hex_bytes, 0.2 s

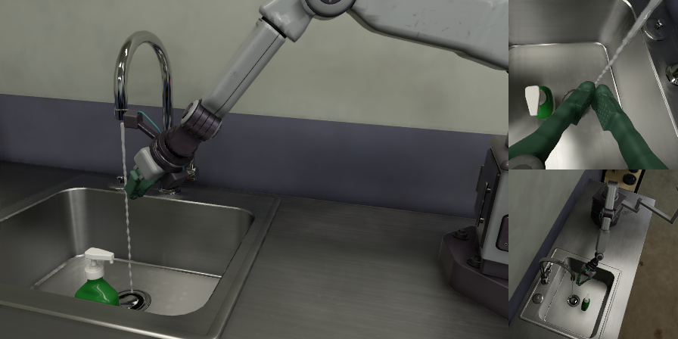R -202 249 658, -60 67 44, 57 -2 82, 0. Camera 336, 1 29 96, 100 -5 0

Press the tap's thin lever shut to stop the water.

8A5A177BA771804896FDA
